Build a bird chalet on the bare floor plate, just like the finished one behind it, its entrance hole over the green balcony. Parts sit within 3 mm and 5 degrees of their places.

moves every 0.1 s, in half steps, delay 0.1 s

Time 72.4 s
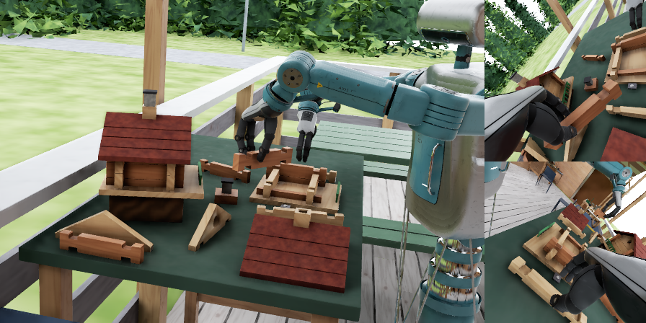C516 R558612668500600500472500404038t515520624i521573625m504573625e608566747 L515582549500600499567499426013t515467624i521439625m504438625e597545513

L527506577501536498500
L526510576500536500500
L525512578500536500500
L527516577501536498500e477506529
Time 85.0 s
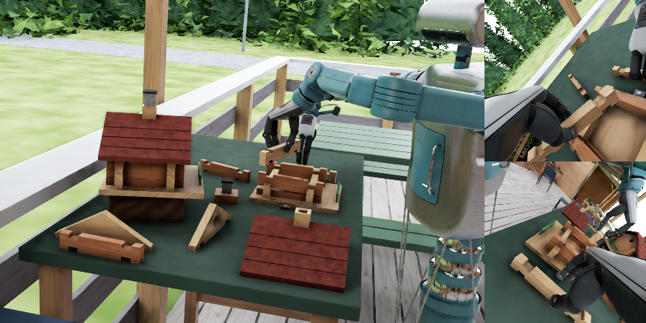C516 R558614668500600500472500404038t515520624i521573625m504573625e608567747 L534593618503600499589497455013t515470625i522442625m504440625e583544537

L488512548500468500500
L490520540500472500500
L493530528500480500500
L497536516500488500500e495508529
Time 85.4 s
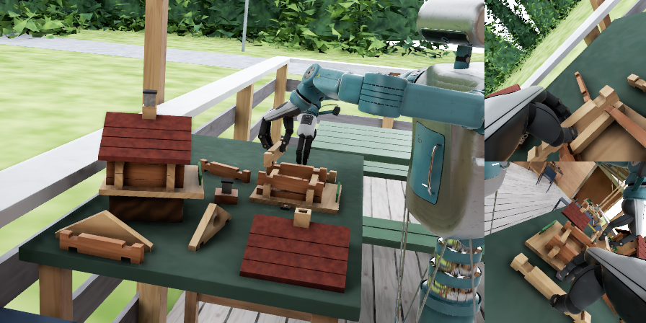C516 R558614669500600500472500404038t515520624i521573625m504573625e608567747 L531597627503600500597497476013t515470625i522442625m504440625e580544551

L498530508e498508513
L499518502t503487497i499510497
L500508500
hold
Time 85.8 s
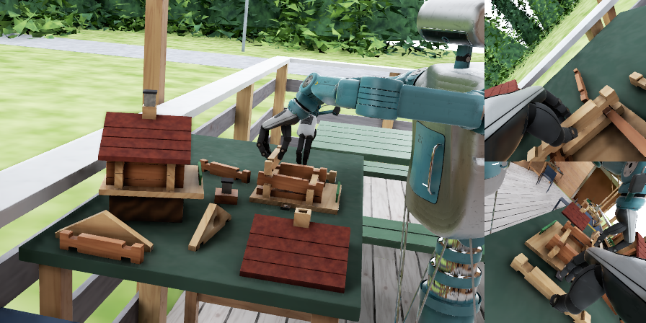C516 R558614668500600500472500404038t515520624i521573625m504573625e609567747 L531603629503600500598497480013t516470625i522442626m504441625e579547555

hold
L502500501
L502502501499498502500
L500504500
L502506501499496502500
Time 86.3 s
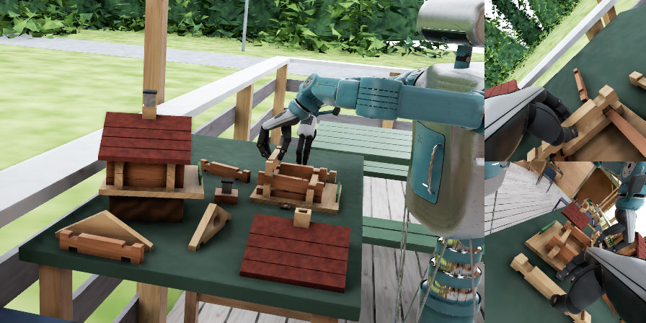C516 R558614668500600500472500404038t515520624i521573625m504573625e609567747 L531603629503600500598497480013t516470625i522442626m504441625e579547555

L502506501
L500508500
L500510500
L500510500
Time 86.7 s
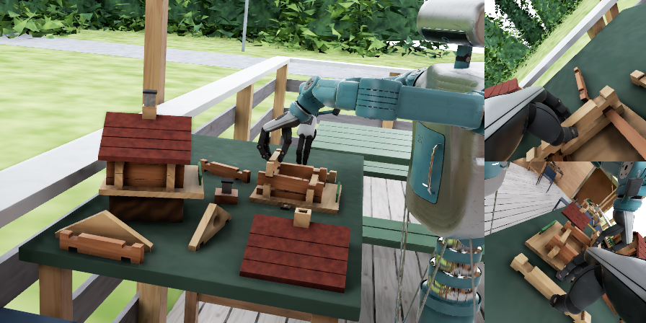C516 R558614668500600500472500404038t515520624i521573625m504573625e609567747 L531604629502600499598498482013t516470625i522442626m504441625e579548556

L500510500
L500510500
L500510500
L500512500
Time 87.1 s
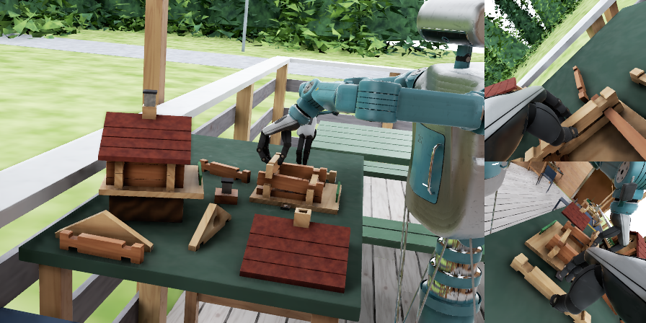C516 R558614668500600500472500404038t515520624i521573625m504573625e609567747 L531607629502600499598498482013t516470625i522442626m504441625e579549556

L501514498
L500500500
hold
Lt501487496i499510496
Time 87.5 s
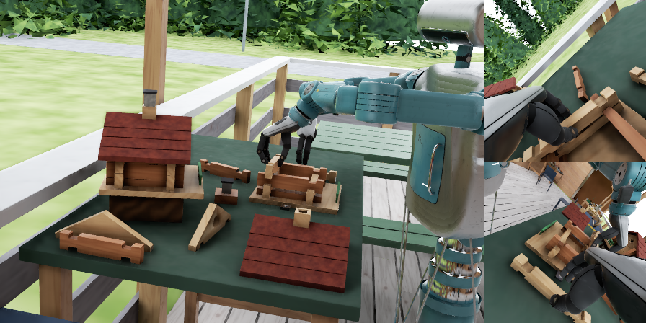C516 R558614668500600500472500404038t515520624i521573625m504573625e609567747 L531607629502600499598498482013t516470625i522442626m504441625e579549556

L501500498
hold
hold
L500492500
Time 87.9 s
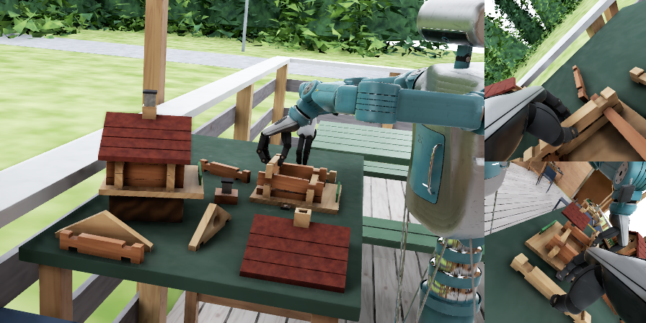C516 R558614668500600500472500404038t515520624i521573625m504573625e609567747 L531607629502600499598498482013t516470625i521442625m504441625e579549556

L500484500
L500482500
L500486500
L500488500
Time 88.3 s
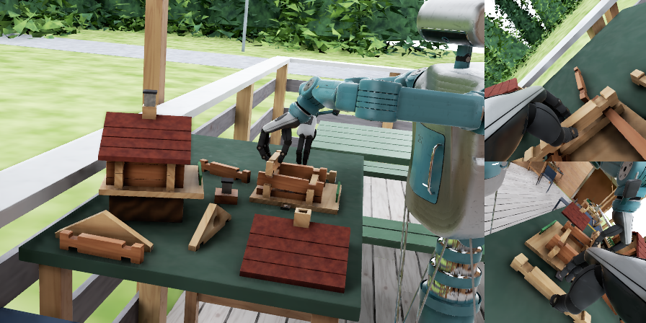C516 R558614668500600500472500404038t515520624i521573625m504573625e609567747 L531604629502600499598498482013t516470625i521442625m504441625e579548555

L500492500
L500496500
hold
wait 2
L500502500504500500500
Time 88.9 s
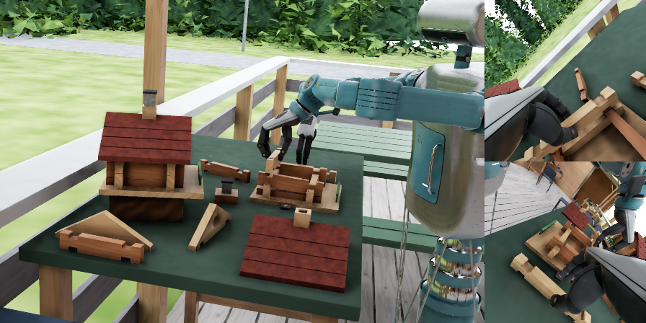C516 R558614668500600500472500404038t515520624i521573625m504573625e609567747 L531603629502600499598498482013t516470625i521442625m504441625e579547555

L499504497507500499500
L499506497510500498500
L499506497510502498500
L499508497
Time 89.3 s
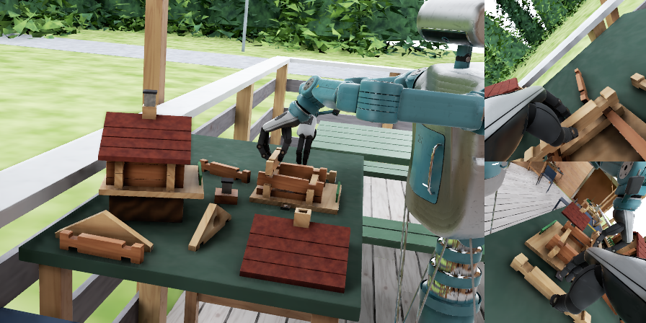C516 R558614668500600500472500404038t515520624i521573625m504573625e609567747 L531604629502600504598498482013t516470625i521442625m504441625e579549553

L500510500503500499500
L500510500
L500510500
L500512500
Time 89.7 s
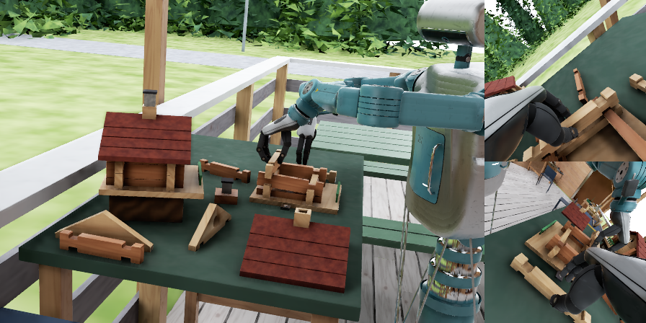C516 R558614669500600500472500404038t515520624i521573625m504573625e609567747 L531606629503600507598498481013t516470625i521442625m504441625e579551552

L500512500t500487496m501502500
L500512500
L500512500
L500500500
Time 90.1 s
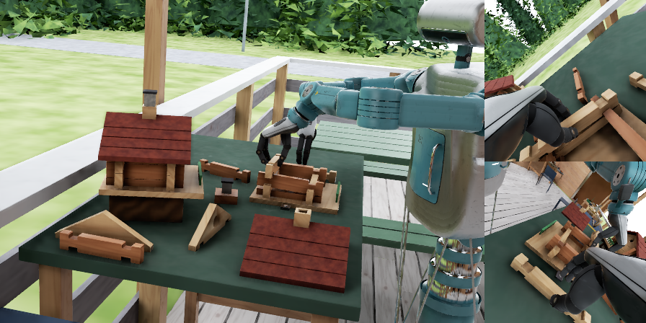C516 R558614668500600500472500404038t515520624i521573625m504573625e609567747 L531608629503600507598498481013t516470624i521442625m505441625e579552552

hold
hold
hold
hold
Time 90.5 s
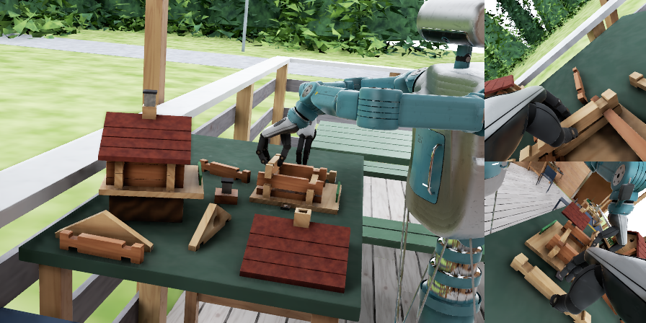C516 R558614668500600500472500404038t515520624i521573625m504573625e609567747 L531608629503600507598498481013t516470624i521442625m505441626e579552552

hold
L501492498
L501484498
L500482500
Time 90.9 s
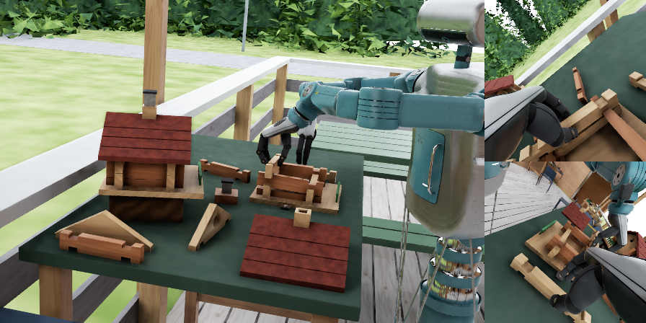C516 R558614668500600500472500404038t515520624i521573625m504573625e609567747 L531607629503600507598498481013t516470624i521442625m505441626e579552552

L499484502
L497488501
L500492500
L500496500
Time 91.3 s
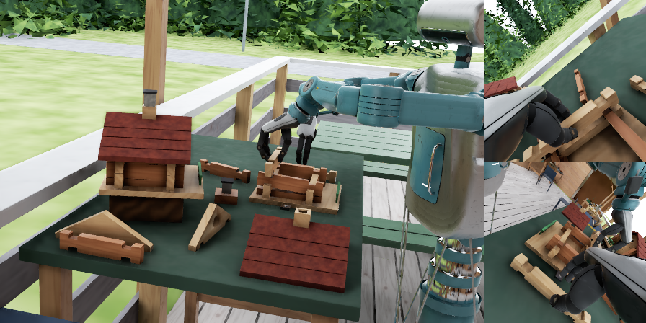C516 R558614668500600500472500404038t515520624i521573625m504573625e609567747 L531604629503600507598498481013t515470624i521442625m505441626e579550552

hold
hold
Lt503487497
hold
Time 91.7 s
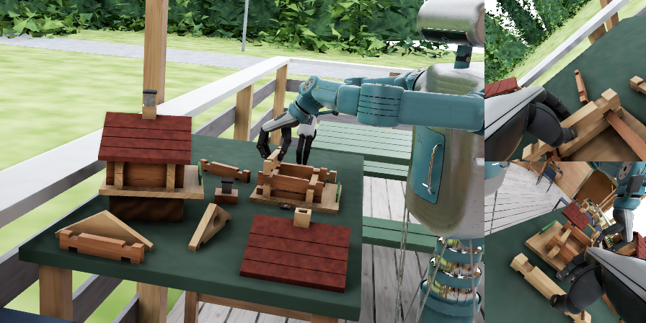C516 R558614668500600500472500404038t515520624i521573625m504573625e609567747 L531603629503600507598498481013t515470624i521442625m505440626e579550552

L500504500502498501500
L501508498504496502500
L501510498
L500512500
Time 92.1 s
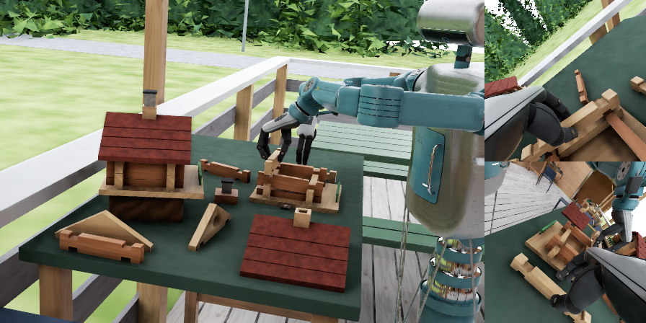C516 R558614669500600500472500404038t515520624i521573625m504573625e609567747 L531604629503600508599499483014t516470625i521442625m505440626e579551551

L500512500
L500510500
L500510500
L500510500
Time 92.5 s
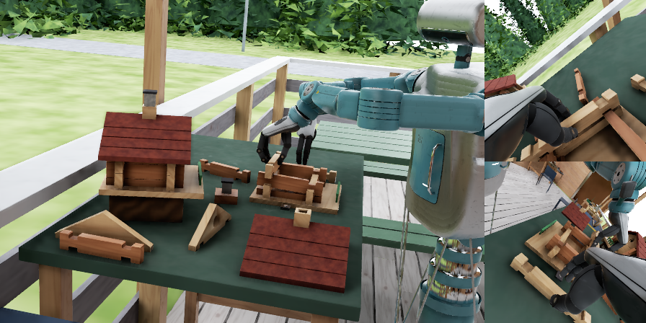C516 R558614668500600500472500404038t515520624i521573625m504573625e609567747 L531607629502600509599499483013t516470625i521442625m505441626e579552551

L500510500
L500512500
L500500500
hold
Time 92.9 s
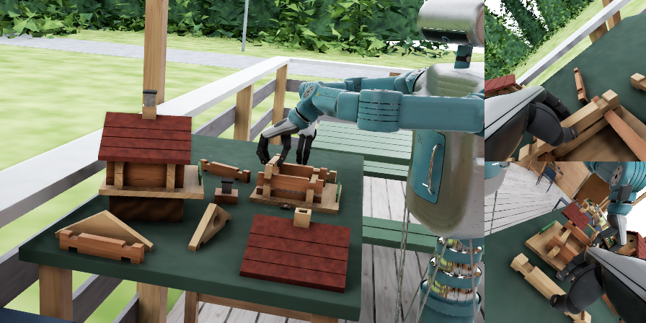C516 R558614668500600500472500404038t515520624i521573625m504573625e609567747 L531608629502600509599499483013t516470625i521442625m505441626e579553551

hold
hold
hold
hold
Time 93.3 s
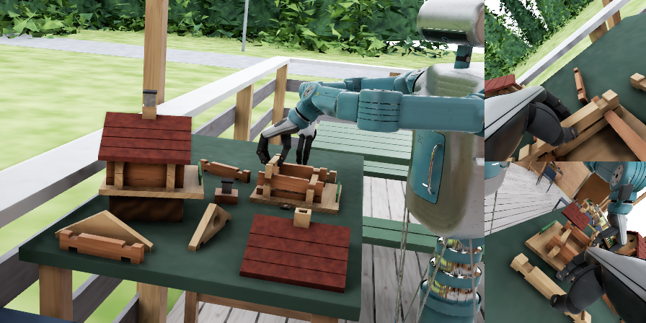C516 R558614668500600500472500404038t515520624i521573625m504573625e609567747 L531608629502600508599499483013t516470625i521442625m505441626e579553551

L501494498
L501486498
L498482499
L499482502
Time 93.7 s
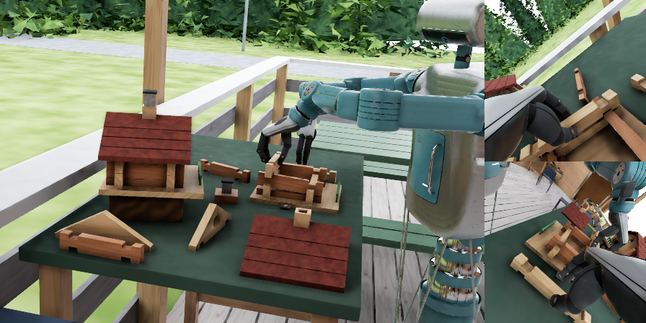C516 R558614668500600500472500404038t515520624i521573625m504573625e609567747 L531606629503600508599499483014t516470625i521442625m505440626e579552551

L500488500
L500494500
hold
L500498500
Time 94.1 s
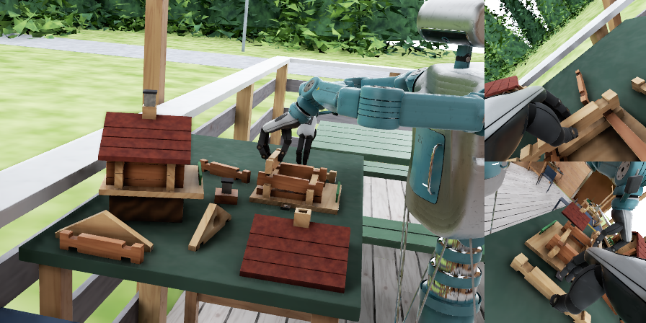C516 R558614668500600500472500404038t515520624i521573625m504573625e609567747 L531604629502600509599499483014t516470625i521442625m505440626e579551551

hold
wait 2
L500502500505500498500
L500504500508500497500
L499506497508500497500
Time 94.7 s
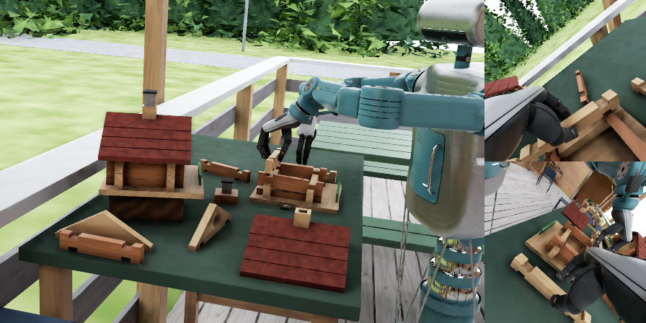C516 R558614669500600500472500404038t515520624i521573625m504573625e609567747 L531604629503599510599499483014t516470625i521442625m505440626e580551551

L499504497508500497500
L500506500
L502510501503500499500
L500512500
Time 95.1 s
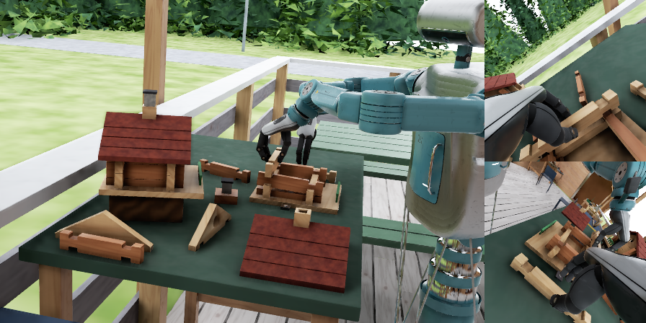C516 R558614668500600500472500404038t515520624i521573625m504573625e609567747 L531605629505599515599498483014t516470625i521442625m505440626e580553548

L500512500
L500510500
L500510500
L500510500
